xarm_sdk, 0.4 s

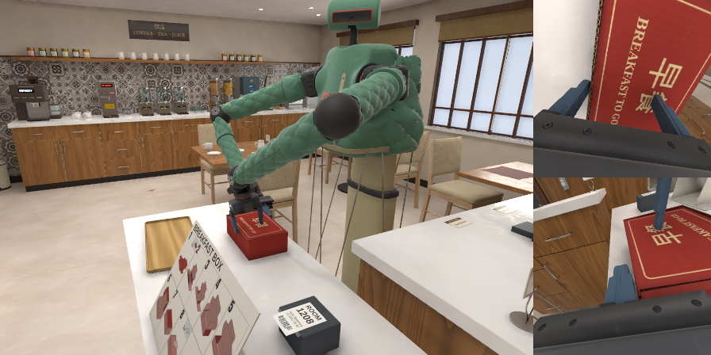R 473 16 919, 3 97 -24, 100 -3 0, 0. L 608 101 938, -16 0 -99, -99 2 16, 96. Base. Camera 1085 1182 1499, -44 -85 -29, -89 46 0
right.set_servo_cartesian([473.0, 16.1, 919.1, 179.5, -76.2, 88.8])
right.set_gripper_position(0)
left.set_servo_cartesian([607.8, 100.6, 937.9, 170.6, -0.1, -91.4])
left.set_gripper_position(740)
base.move(0.0, 0.0, 0.0)

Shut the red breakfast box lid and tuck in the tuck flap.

right.set_servo_cartesian([473.2, 15.9, 919.0, 179.5, -76.3, 88.8])
right.set_gripper_position(33)
left.set_servo_cartesian([614.1, 100.4, 935.2, 170.9, -0.2, -91.4])
left.set_gripper_position(805)
